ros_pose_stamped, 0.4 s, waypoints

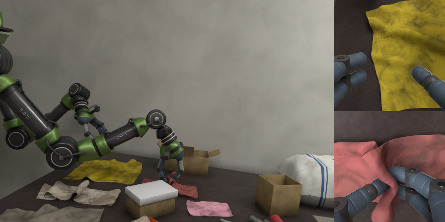R 657 -447 38, 1 0 -100, -72 69 0, 0, tips 0 -7 143, 12 8 145, -12 7 145. L 504 -94 120, 51 -35 -79, -72 -67 -17, 54, tips 0 36 146, 12 -35 147, -12 -35 147. Camera 80 -1264 444, 55 83 -14, 84 -54 8
right_pose: {position: {x: 0.6574, y: -0.4475, z: 0.0379}, orientation: {x: -0.393, y: 0.919, z: 0.000, w: 0.004}}
right_gripper: {position: 0.0000}
right_thumb: {thumb_x: 0.0000, thumb_y: -0.0073, thumb_z: 0.1432}
right_index: {index_x: 0.0115, index_y: 0.0077, index_z: 0.1451}
right_middle: {middle_x: -0.0115, middle_y: 0.0074, middle_z: 0.1452}
left_pose: {position: {x: 0.5044, y: -0.0936, z: 0.1204}, orientation: {x: 0.856, y: -0.401, z: 0.322, w: 0.052}}
left_gripper: {position: 0.0544}
left_thumb: {thumb_x: 0.0000, thumb_y: 0.0363, thumb_z: 0.1457}
left_index: {index_x: 0.0115, index_y: -0.0353, index_z: 0.1466}
left_middle: {middle_x: -0.0115, middle_y: -0.0352, middle_z: 0.1466}

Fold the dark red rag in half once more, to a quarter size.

right_pose: {position: {x: 0.6784, y: -0.4508, z: 0.1097}, orientation: {x: -0.416, y: 0.908, z: -0.042, w: 0.026}}
right_thumb: {thumb_x: 0.0000, thumb_y: -0.0045, thumb_z: 0.1423}
right_index: {index_x: 0.0115, index_y: 0.0047, index_z: 0.1441}
right_middle: {middle_x: -0.0115, middle_y: 0.0044, middle_z: 0.1443}
left_pose: {position: {x: 0.5042, y: -0.0936, z: 0.1205}, orientation: {x: 0.856, y: -0.401, z: 0.322, w: 0.052}}
left_gripper: {position: 0.0551}
left_thumb: {thumb_x: 0.0000, thumb_y: 0.0370, thumb_z: 0.1457}
left_index: {index_x: 0.0115, index_y: -0.0357, index_z: 0.1467}
left_middle: {middle_x: -0.0115, middle_y: -0.0359, middle_z: 0.1466}
